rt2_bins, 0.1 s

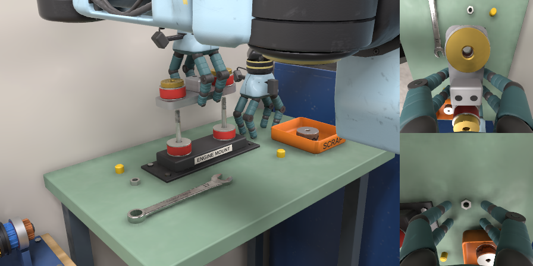R 510 -188 15, 0 0 -100, -7 -100 0, 50, tips 19 -33 131, 19 33 131, -19 33 131, -19 -33 131. L 480 15 143, 0 -1 -100, 100 1 0, 46, tips 18 31 130, 19 -32 131, -19 -32 131, -19 31 131. Base. Camera -119 495 346, 73 -59 -35, -64 -77 -4

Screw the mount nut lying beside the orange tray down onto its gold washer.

0 128 128 128 128 128 128 140 128 128 128 128 128 128 128 128 128 128 128 128 130 124 128 128 128 128 183 128 128 128 128 128 128 128 128 128 128 128 128 128 128 128
